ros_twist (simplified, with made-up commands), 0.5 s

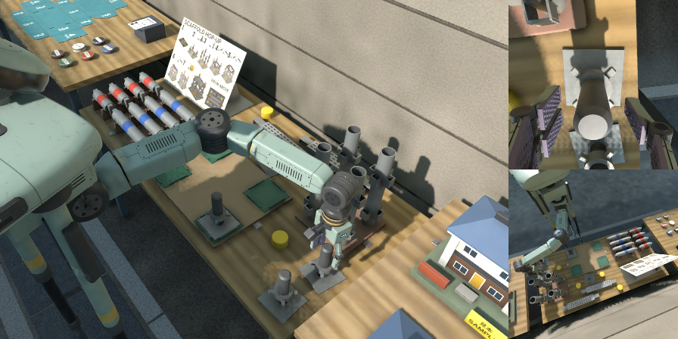R 553 -524 792, 0 0 -100, -44 -90 0, 66. Base. Camera -138 -726 1770, 61 39 -69, 54 -84 0

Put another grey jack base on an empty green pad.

twist: {linear: {x: 0.001, y: 0.000, z: -0.019}, angular: {x: -0.01, y: 0.00, z: 0.00}}
gripper: {position: 0.013}
cmd_vel: {linear: {x: 0.000, y: 0.000}, angular: {z: 0.000}}
